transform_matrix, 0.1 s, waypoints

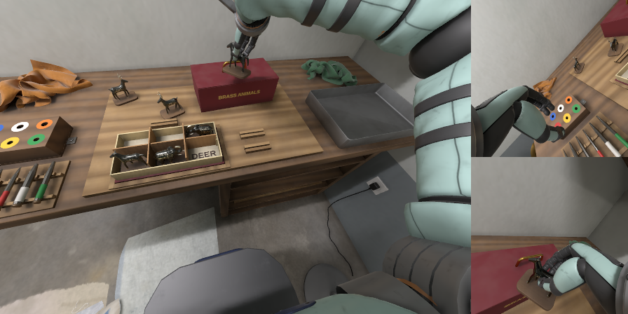R 633 -148 195, 28 25 -93, 67 -74 1, 10, tips 13 27 104, 18 51 105, 3 48 105. L 472 410 245, 0 0 -100, -100 0 0, 33, tips 13 -17 105, 18 -62 106, 4 -62 105. Base. Camera 201 -19 397, 51 -18 -84, -24 -97 6
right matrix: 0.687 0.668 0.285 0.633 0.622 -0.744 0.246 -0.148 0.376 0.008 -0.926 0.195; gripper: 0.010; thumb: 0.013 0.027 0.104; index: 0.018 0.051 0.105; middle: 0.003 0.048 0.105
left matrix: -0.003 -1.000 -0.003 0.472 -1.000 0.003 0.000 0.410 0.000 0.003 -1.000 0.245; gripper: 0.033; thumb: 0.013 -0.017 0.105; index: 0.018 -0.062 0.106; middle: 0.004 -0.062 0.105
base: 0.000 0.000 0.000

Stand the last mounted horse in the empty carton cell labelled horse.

right matrix: 0.584 0.777 0.237 0.615 0.721 -0.630 0.288 -0.112 0.373 0.003 -0.928 0.193; gripper: 0.000; thumb: 0.014 0.036 0.101; index: 0.018 0.044 0.103; middle: 0.004 0.044 0.104
left matrix: 0.002 -1.000 -0.003 0.472 -1.000 -0.002 -0.003 0.411 0.003 0.003 -1.000 0.245; thumb: 0.013 -0.016 0.105; middle: 0.003 -0.062 0.105
